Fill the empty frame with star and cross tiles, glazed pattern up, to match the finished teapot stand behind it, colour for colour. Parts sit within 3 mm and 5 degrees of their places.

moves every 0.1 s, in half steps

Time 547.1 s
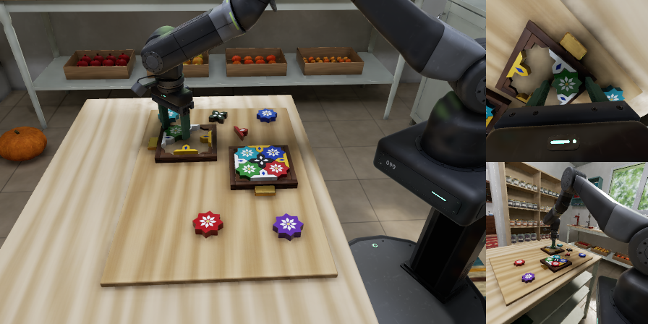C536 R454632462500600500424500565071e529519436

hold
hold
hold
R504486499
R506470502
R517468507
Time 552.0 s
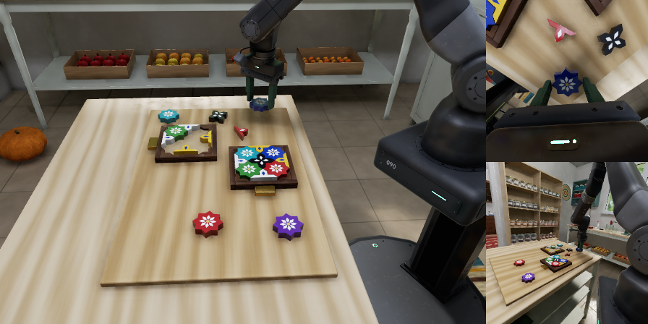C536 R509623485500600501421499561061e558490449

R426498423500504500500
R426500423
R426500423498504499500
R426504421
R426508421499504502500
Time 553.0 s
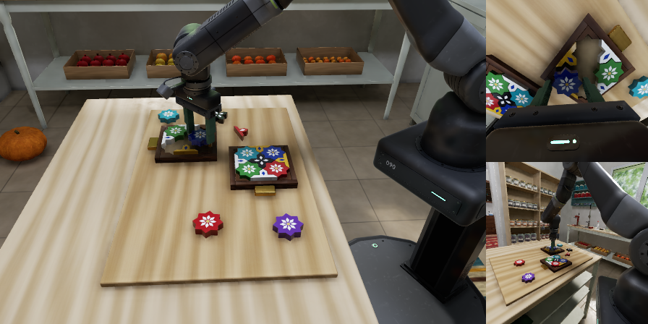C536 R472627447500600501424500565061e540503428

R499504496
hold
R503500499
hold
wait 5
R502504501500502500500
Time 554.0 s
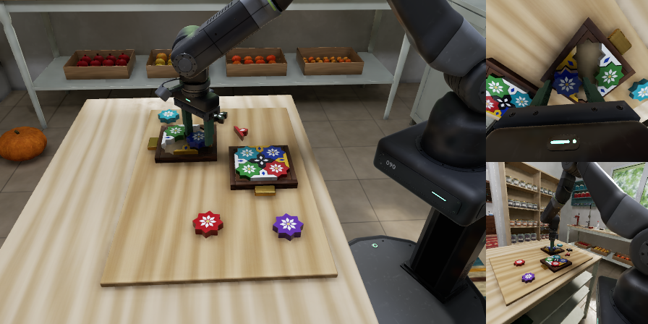C536 R471627447500600500424500565061e540504428

R502508501
R503510499
R503510499
R504510499
R504508499
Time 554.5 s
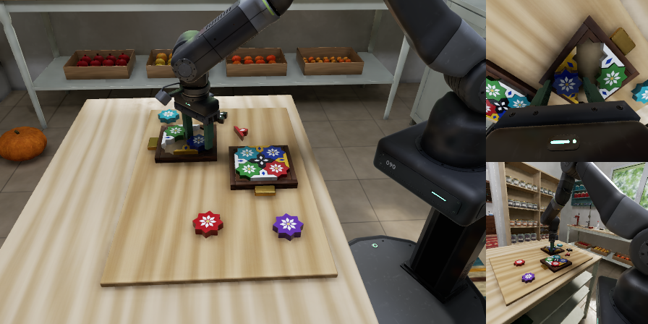C536 R471630447500600500425500566061e538505428

R503508499
R503510499
R504510499
R506508500
hold
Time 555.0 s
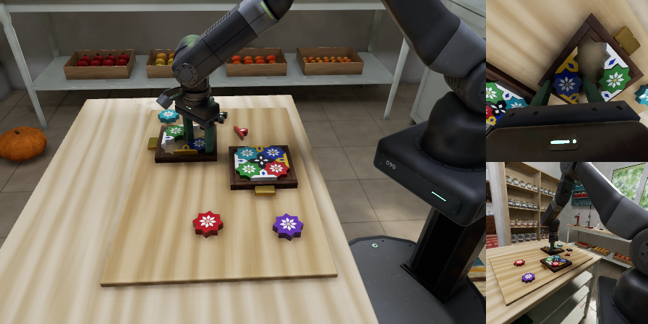C536 R472632447500600500425500566061e537506428

hold
hold
R503502499500500500510
R503502499500500500508
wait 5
R504498499
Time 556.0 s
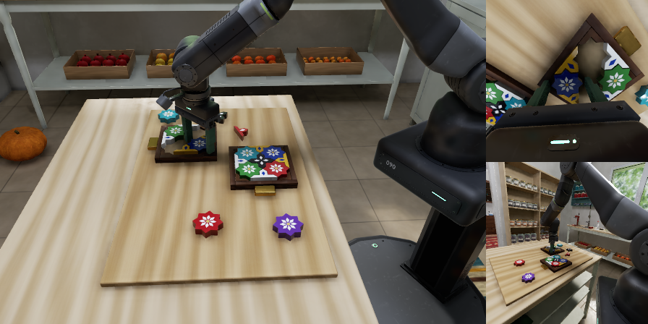C536 R471632447500600500425500566069e537507428

hold
hold
hold
R503486499
R503470497
R505468485
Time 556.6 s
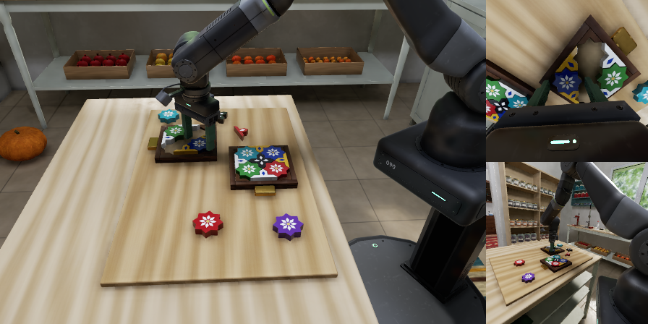C536 R472629447500600500425500566069e539505428

R508476467500502500508
R514486433500504500500
R519494405500506500500
R519498391500506500500
R522500388500506500500
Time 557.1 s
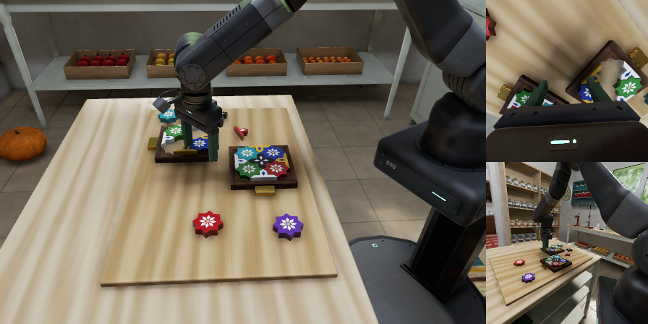C536 R475625427500600500427500569077e543500417

R522500388500506500500
R522502388500506500500
R520504387500506500500
R520508389500506500500
R519512397498506499500
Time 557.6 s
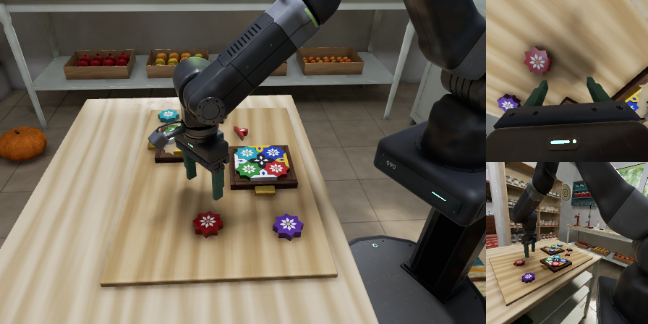C536 R480626396500600501431499573077e547500399

R518514409498506499500
R513512437
R510508468
R505504489
hold
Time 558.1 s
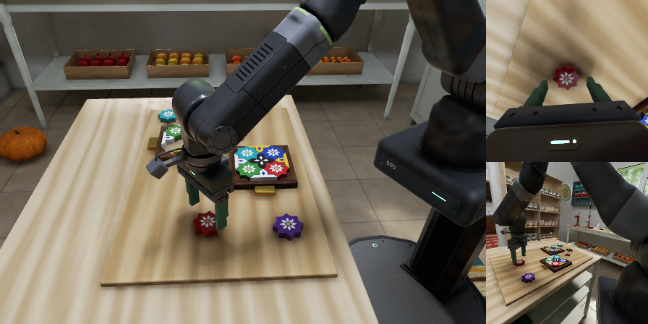C536 R482629382500600500433500575077e548502391

hold
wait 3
R504502501
hold
hold
hold
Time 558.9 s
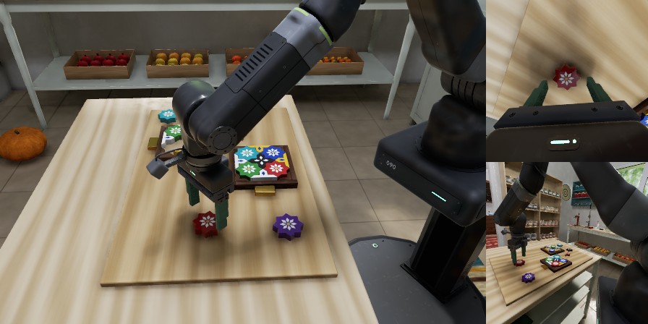C536 R482629382500600500433500574077e548502392

R503510499
R504520499
R504526499
R503526499499500502460
R503518499499500502460
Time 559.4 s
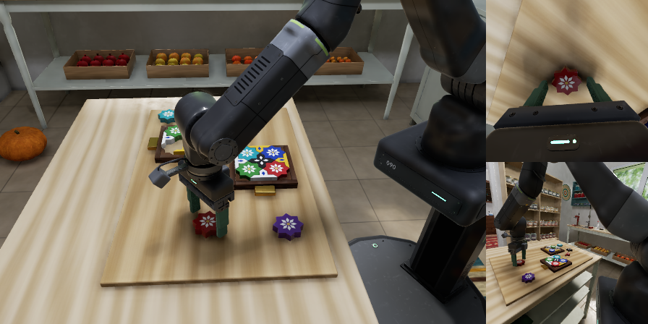C536 R482634382500600500433500574077e546505391

R503508499500500500460
hold
R502500501500500500460
R504500501500500500490
R504500499502500501490
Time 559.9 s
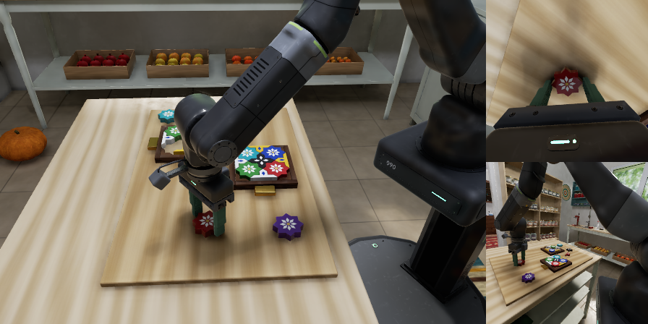C536 R482635382500600500433500574061e546505391

R503500499502500501490
R503500499
hold
hold
hold
R503474499
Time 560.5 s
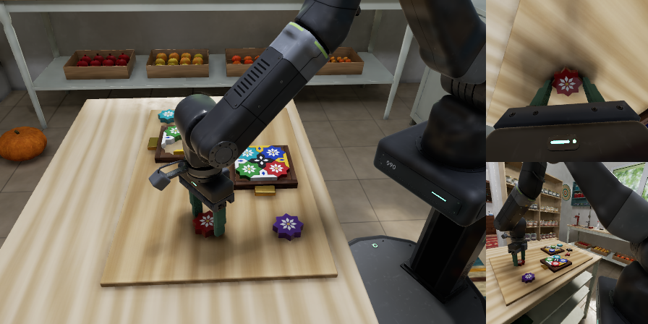C536 R483634382501600501433500574061e546505390

R501448503499502502500
R498444514499510502500
R491456531500520500500
R477474562501540498500
R463488591500560500500
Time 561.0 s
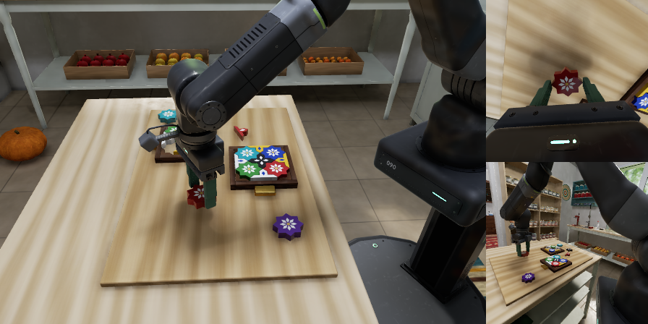C536 R478623392500600500452500588061e549499397

R459498607500570500500
R457500610500570500500
R456500610502570501500
R456502608502572501500
R458506608502572501500
